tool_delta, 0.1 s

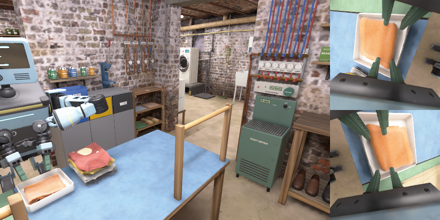R -651 582 734, 41 89 -19, 67 -43 -60, 28. L -583 580 809, 22 89 -40, -67 44 60, 27. Base. Camera 1478, 0 32 95, 100 -1 0

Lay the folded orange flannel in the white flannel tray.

R502506475507500502510 L502493475493500499511 B500500500
